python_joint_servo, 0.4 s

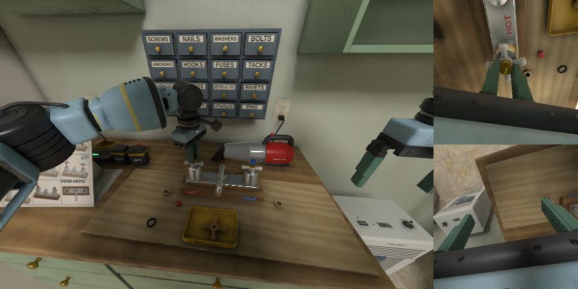R joints 140 58 -88 109 -68 108 -126, 424 -302 244, -1 0 -100, 0 100 0, 110. L joints 127 25 -94 77 101 -94 122, 573 142 148, 0 1 -100, -94 35 0, 20. Torso joints 433. Base. Head 7 32. Camera 188 11 455, 84 11 -54, 12 -99 0
right.servo_j([2.442, 1.019, -1.538, 1.901, -1.187, 1.888, -2.197])
right.gripper.move(0.110)
left.servo_j([2.216, 0.434, -1.642, 1.348, 1.763, -1.646, 2.124])
left.gripper.move(0.020)
torso.move(0.433)
base.move(0.000, 0.000, 0.000)
head.move(0.125, 0.567)

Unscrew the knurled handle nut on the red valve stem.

right.servo_j([2.446, 1.019, -1.535, 1.899, -1.185, 1.891, -2.196])
left.servo_j([2.248, 0.430, -1.688, 1.349, 1.794, -1.623, 2.618])
left.gripper.move(0.035)
torso.move(0.432)
